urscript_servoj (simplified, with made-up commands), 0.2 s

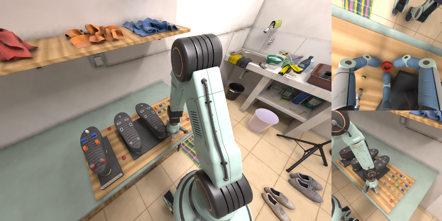R joints 18 30 131 11 13 -109, 324 -115 9, 0 0 -100, 17 99 0, 32, tips 0 -24 133, 21 12 132, -21 12 132. Torso joints 285. Base. Camera 35 163 714, 53 -40 -75, -60 -80 0
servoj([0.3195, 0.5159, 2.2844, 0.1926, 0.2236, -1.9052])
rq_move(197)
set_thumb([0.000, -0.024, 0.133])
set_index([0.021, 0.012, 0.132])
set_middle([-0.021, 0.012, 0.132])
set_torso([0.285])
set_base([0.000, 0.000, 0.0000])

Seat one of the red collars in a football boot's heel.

servoj([0.3196, 0.5182, 2.2839, 0.1954, 0.2222, -1.9080])
rq_move(212)
set_thumb([0.000, -0.019, 0.133])
set_index([0.017, 0.010, 0.133])
set_middle([-0.018, 0.010, 0.133])
set_base([0.000, 0.000, 0.0002])
